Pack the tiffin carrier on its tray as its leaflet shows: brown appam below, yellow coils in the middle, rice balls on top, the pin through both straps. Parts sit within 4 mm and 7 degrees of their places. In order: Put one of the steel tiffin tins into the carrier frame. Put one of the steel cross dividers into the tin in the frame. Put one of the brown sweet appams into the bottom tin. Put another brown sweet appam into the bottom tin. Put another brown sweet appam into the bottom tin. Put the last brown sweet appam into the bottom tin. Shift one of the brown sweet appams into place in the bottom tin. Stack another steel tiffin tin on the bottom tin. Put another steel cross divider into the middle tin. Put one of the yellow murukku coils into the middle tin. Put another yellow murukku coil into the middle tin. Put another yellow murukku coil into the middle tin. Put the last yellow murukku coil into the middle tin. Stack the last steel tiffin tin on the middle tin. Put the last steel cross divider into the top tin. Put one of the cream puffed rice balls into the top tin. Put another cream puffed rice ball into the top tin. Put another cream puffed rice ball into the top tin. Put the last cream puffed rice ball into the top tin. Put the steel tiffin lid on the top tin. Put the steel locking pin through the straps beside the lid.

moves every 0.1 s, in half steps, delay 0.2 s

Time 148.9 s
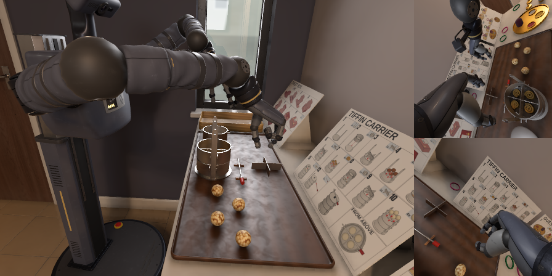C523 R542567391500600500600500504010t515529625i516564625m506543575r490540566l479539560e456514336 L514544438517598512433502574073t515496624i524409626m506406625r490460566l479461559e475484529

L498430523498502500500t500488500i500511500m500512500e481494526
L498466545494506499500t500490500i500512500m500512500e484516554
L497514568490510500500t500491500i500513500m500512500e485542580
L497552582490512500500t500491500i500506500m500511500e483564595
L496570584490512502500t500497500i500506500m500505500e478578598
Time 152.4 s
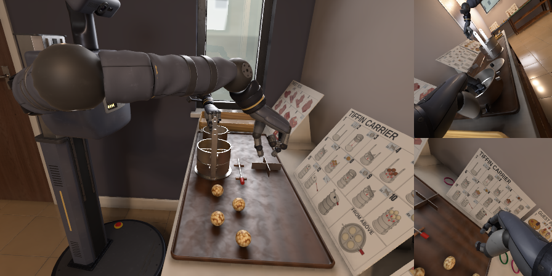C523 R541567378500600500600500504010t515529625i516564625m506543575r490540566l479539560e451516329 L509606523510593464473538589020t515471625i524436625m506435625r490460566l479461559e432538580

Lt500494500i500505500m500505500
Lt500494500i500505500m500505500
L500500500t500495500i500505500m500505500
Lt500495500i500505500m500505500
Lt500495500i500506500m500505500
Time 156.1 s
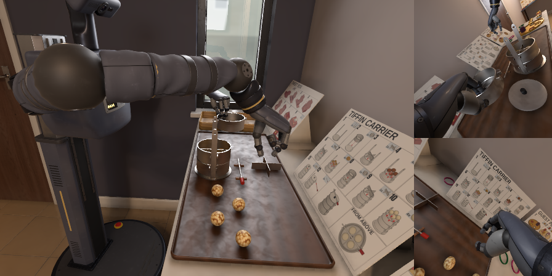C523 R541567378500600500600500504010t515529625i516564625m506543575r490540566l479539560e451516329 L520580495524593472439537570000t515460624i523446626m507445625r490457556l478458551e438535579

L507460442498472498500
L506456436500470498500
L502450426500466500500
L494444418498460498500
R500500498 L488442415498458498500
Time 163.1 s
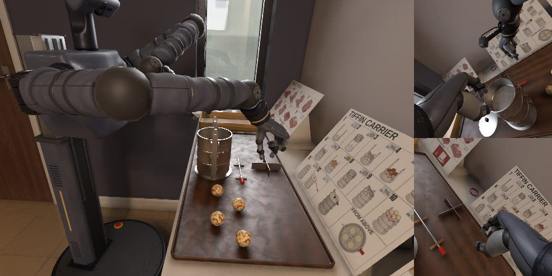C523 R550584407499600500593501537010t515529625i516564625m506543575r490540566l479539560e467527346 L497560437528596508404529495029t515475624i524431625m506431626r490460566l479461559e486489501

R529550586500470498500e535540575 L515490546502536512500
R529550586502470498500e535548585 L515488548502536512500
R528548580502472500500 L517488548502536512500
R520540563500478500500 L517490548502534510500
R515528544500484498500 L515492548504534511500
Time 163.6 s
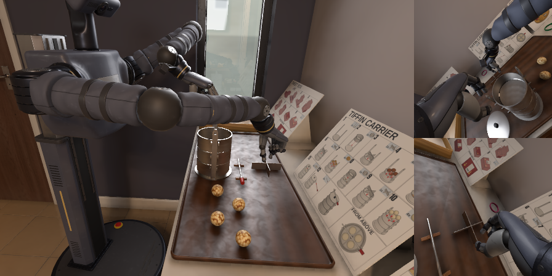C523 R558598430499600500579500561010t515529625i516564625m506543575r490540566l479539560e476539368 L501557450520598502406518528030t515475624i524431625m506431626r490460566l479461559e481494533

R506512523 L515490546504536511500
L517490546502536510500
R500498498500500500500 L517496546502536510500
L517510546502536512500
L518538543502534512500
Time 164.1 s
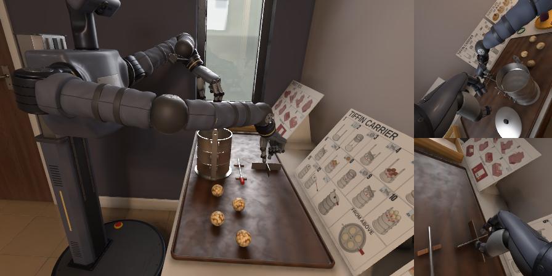C523 R560602436500600500574500567010t515529625i516564625m506543575r490540566l479539560e477543376 L505555462510599500418508557030t515475624i524431625m506431626r490460566l479461559e469506557

L516568542502532510500e472546536
L512588532501526508500
R500500500 L508598523501518504500
L505606515502512502500
L504608511500508502500
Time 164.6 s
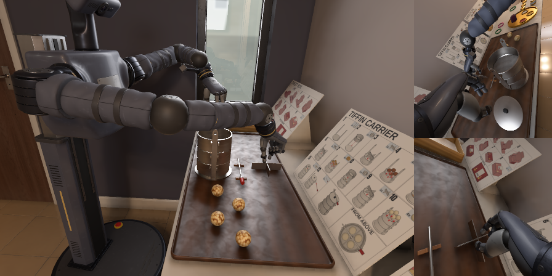C523 R560602436500600500574500567010t515529625i516564625m506543575r490540566l479539560e477543376 L508573472501600499435501576030t515475624i524431625m506431626r490460566l479461559e464519566

L503604507500506502500
L501598504e518526488
L498580500500502500500
L498556500
L498528500
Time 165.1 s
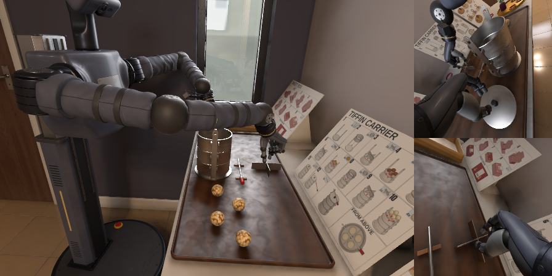C523 R560602436500600500574500567010t515529625i516564625m506543575r490540566l479539560e477543376 L509600473500600500439500579030t515475624i524431625m506431626r490460566l479461559e467527564

L500508500
hold
hold
R502514500
R502528500
R500534500
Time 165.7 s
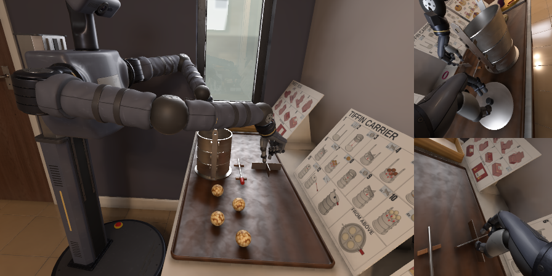C523 R560602436500600500574500567010t515529625i516564625m506543575r490540566l479539560e477544376 L509604473500600500439500579030t515475624i524431625m506431626r490460566l479461559e468529564

R500528498
R502516498
hold
hold
Rt500505500i500497500
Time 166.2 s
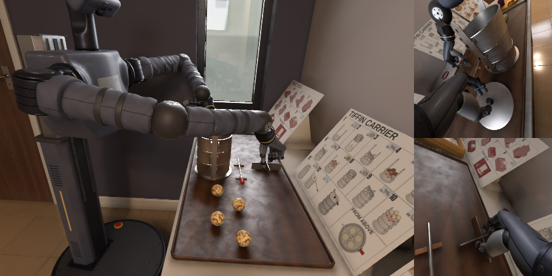C523 R561609436500600500574500567010t515529625i516564625m506543575r490540566l479539560e477547378 L509603473500600500439500579030t515475624i524431625m506431626r490460566l479461559e468529564

Rt500506500i500496500
Rt500506500i500496500
Rt500505500i500496500
Rt500505500i501496500
Rt500505499i501496500
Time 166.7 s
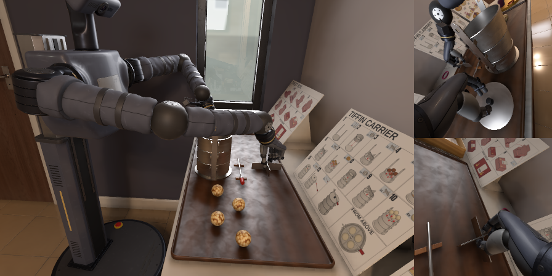C523 R561609436500600500574500567001t515535625i516560625m506543575r490540566l479539560e477547378 L509603473500600500439500579030t515475624i524431625m506431626r490460566l479461559e468529564

Ri500497499
Rt501510496i501491496m500500497r500500498l500501498
Rt501515494i502485494r500500497l501500497
Rt502516494i503484494m500500497r500500497l501500497
Rm500500497r500500497l501500497
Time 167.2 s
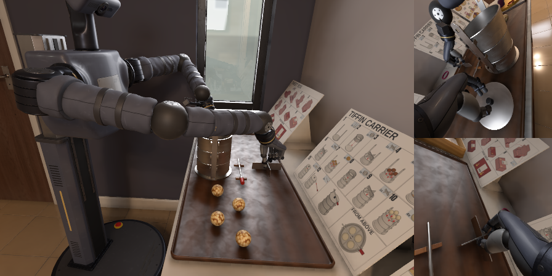C523 R561609436500600500574500567000t515538624i516557625m506544572r490540564l479539558e477547378 L509603473500600500439500579030t515475624i524431625m506431626r490460566l479461559e468529564

Rm500500497r500500497
Rm500500497r500500497l500500498
Rm500500497r500500497l500500498
hold
R498496500m500500497r500501497l500501498
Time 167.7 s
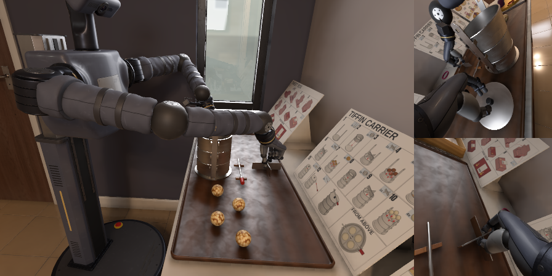C523 R561609436500600500574500567000t515539624i517557625m507544568r490540560l479539554e477547378 L509603473500600500439500579030t515475624i524431625m506431626r490460566l479461559e468529564

R498482500
R500464500m500500497
R500436500r499501499l500501499e502458487
R498410500e501444484
R491394498m500501499r500501499l500501499e503438481
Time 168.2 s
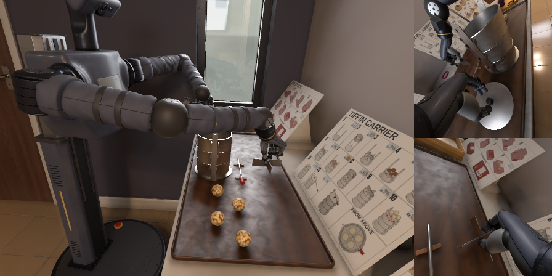C523 R560601436500600500574500567000t515539624i517557625m507544564r490541557l478541552e477543376 L509604473500600500439500579030t515475624i524431625m506431626r490460566l479461559e468529564

R485388499e496438476
R479388498e493440475
R469392498e488440470
R451400497e482440457
R432412497e476440448
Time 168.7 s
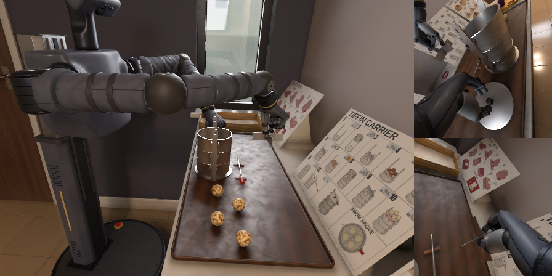C523 R556572435500600500575500567000t515539624i517557625m507545563r490542556l478542551e476526369 L509604473500600500439500579030t515475624i524431625m506431626r490460566l479461559e468529564

R413438492e470450437
R398466491e464462429
R390496490e462476430
R391516492e463486436
R393528492e465492444
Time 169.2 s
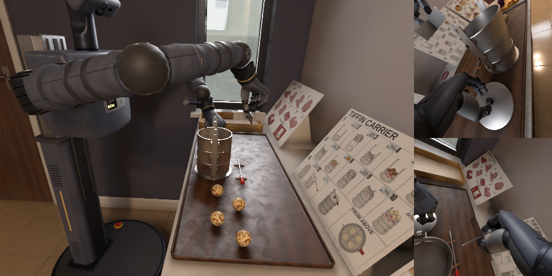C523 R532558434501600500575500567000t515539624i517557625m507545563r490542556l478542551e467514352 L509603473500600500439500579030t515475624i524431625m506431626r490460566l479461559e468529564

R399534493e469496453
R422536495
R451532497
R478520500
R494508501
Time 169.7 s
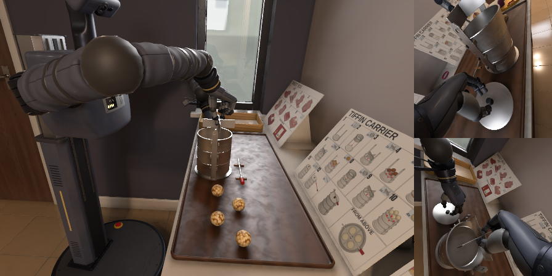C523 R510566432500600500575500567000t515539624i517557625m507545563r490542556l478542551e460514341 L509603473500600500439500579030t515475624i524431625m506431626r490460566l479461559e468529564

Rt503515494r499501499
hold
hold
R498512498502504498500
R496526499502510498500
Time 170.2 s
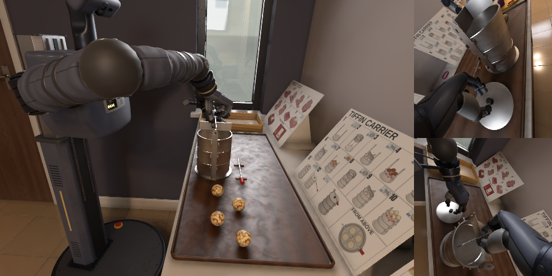C523 R509568432500600500574500567000t516539624i517557625m507545563r489543556l478542551e460514341 L509603473500600500439500579030t515475624i524431625m506431626r490460566l479461559e468529564

R498542498502508498500
R498554500
R500554500e506522501
R500540500
R500520500
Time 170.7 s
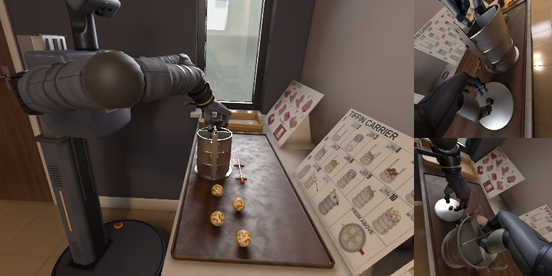C523 R508579432501600501578498563000t516539624i517557625m507545563r489543556l478542551e461519340 L509603473500600500439500579030t515475624i524431625m506431626r490460566l479461559e468529564

hold
hold
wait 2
R500500498502496498500
R500502498501494496500t502511496i501489496
Rt501504499i501496499
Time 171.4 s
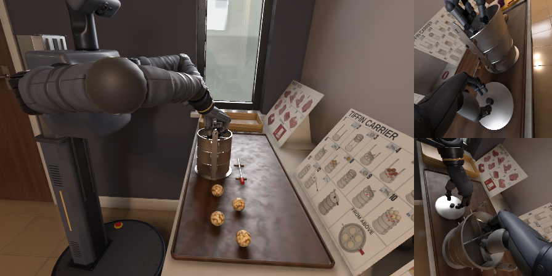C523 R508581432502600501577498563000t516539624i517557625m507545563r489543556l478542551e462521340 L509603473500600500439500579030t515475624i524431625m506431626r490460566l479461559e468529564

Rt500499500i500501500
Rt500498500i500502500
Rt500498500i500503500
Rt500498500i500502500
hold
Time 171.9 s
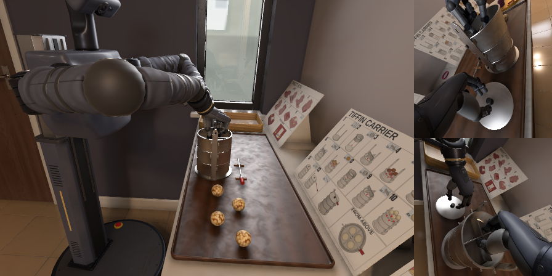C523 R508582432503600502576496565002t516536624i517560625m507545563r489543556l478542551e461521340 L509603473500600500439500579030t515475624i524431625m506431626r490460566l479461559e468529564

Rt500498500m500500502r500499502l500499501
Rt499498500i499500500m500500504r500498506l501497503
Rm500499504r500499504l501498505
Rt499498500i499501500m500499507
Rt500499500m500500504r500499505
Rm499501504l500500502
